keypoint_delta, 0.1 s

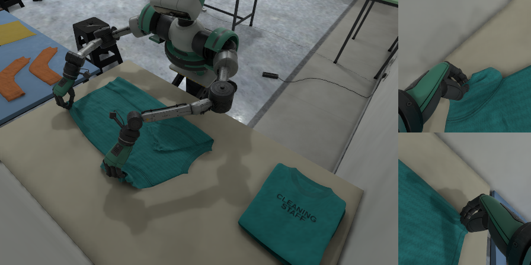R -575 818 862, -3 100 -2, -61 -3 -79, 0, tips 16 46 121, 21 59 125, 4 55 124, -12 52 122, -28 54 109. L -272 807 508, -1 100 -2, 62 2 78, 0, tips 16 -45 121, 21 -59 125, 4 -58 124, -13 -54 122, -28 -56 109. Base. Camera 852, 3 75 66, 100 -5 0

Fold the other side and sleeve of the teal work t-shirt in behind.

R502493501t502521489i499483493m501493497r500500500l500500500 L506485508500501499500501499t503478489i499516494m501506497r500501500l500500500 B500500500
